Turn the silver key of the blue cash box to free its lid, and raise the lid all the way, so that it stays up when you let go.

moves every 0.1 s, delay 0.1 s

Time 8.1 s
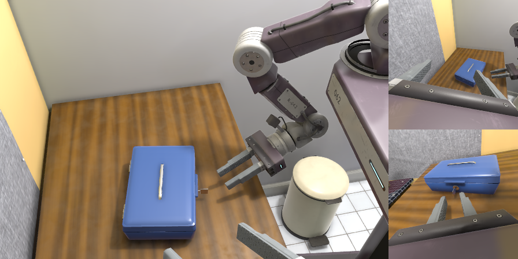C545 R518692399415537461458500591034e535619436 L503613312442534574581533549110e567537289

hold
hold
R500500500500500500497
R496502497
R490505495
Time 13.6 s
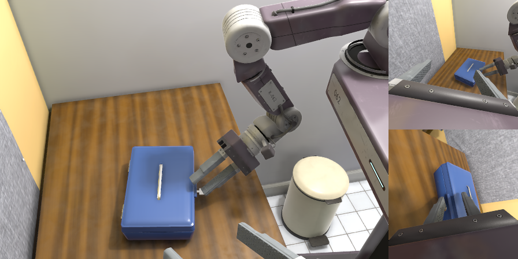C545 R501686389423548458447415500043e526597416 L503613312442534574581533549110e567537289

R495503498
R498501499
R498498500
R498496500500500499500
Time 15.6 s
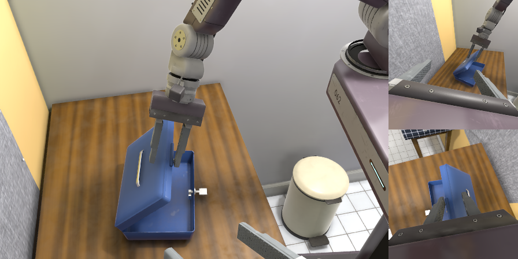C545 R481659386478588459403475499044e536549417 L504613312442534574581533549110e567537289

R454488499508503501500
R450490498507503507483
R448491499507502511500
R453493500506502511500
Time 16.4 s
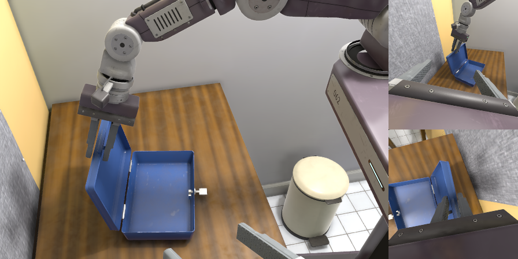C545 R445653385467592477406466499024e528571410 L503613312442534574581533549110e568537289

R495501501
R499500501500500501500
hold
hold
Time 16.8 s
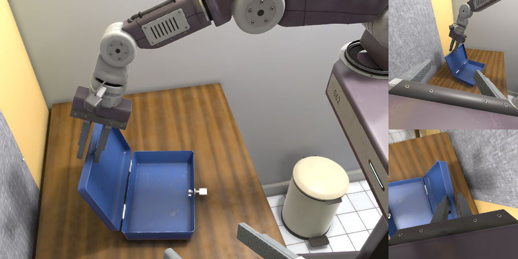C545 R441653385464591479407463499024e527576409 L503613312442534574581533549110e568537289

R505491503500500501514
R508482505500500501529
R511470507500500500500
R513463508500500499530
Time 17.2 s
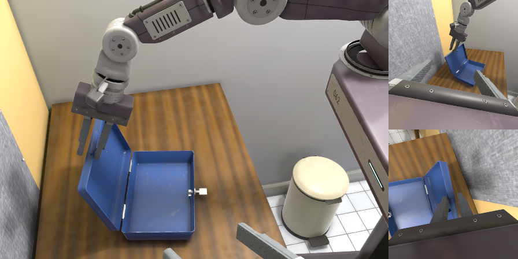C545 R442650386463591479407462499039e528570410 L503613312442534574581533549110e568537289

R514459508
R512460507500500500503
R509466505
R506476504
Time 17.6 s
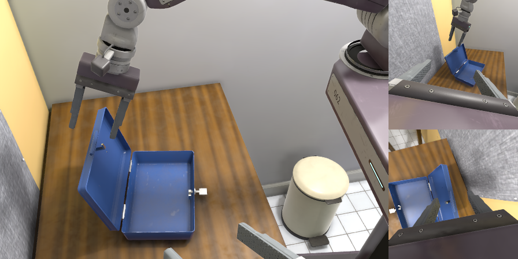C545 R447634389463591479407462499072e533555412 L503613312442534574581533549110e568537288

R503487502
hold
hold
hold
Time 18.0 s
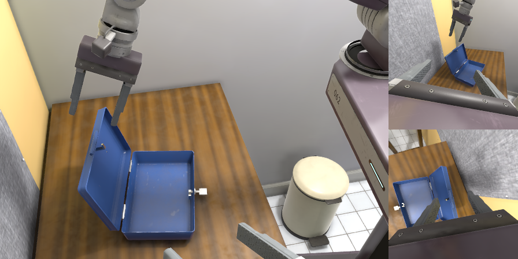C545 R449628389463591479407462499072e535552412 L503613312442534574581533549110e568537289

hold
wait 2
R502498502
hold
hold
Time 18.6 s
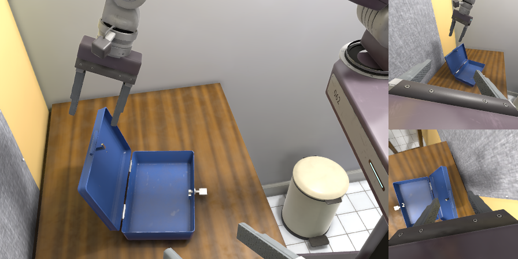C545 R449628389463591479407462499072e535552412 L503613312442534574581533549110e568537289

hold
hold
hold
hold
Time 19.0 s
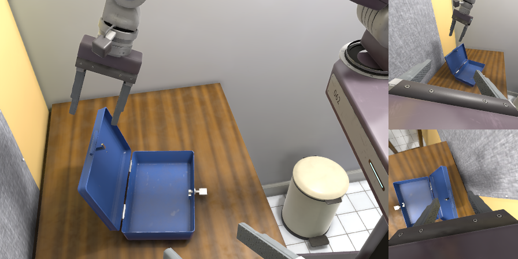C545 R449627390463591479407462499072e536551412 L503613312442534574581533549110e568537289

hold
hold
hold
hold
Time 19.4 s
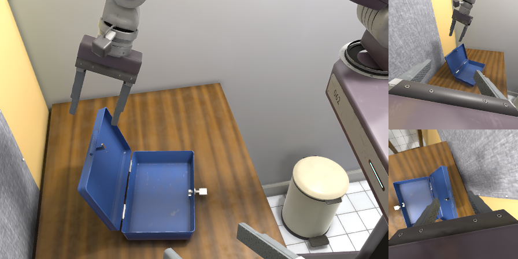C545 R449627390463591479407462499072e536551412 L503613312442534574581533549110e568537289

done
